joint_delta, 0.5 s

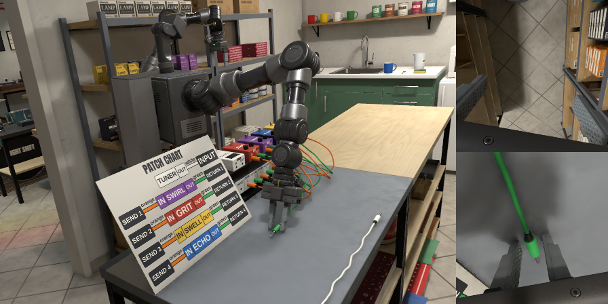R joints -48 124 -74 115 9 -2 -99, -17 -695 16, -40 -15 -91, 36 -93 0, 28. L joints 148 18 -137 79 -84 56 130, 528 285 405, 0 0 -100, 0 100 0, 110. Torso joints 711. Base. Camera -679 -1401 576, 55 77 -31, 79 -60 -9

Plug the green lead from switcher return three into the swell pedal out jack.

R503508495496502512501472 B500500500
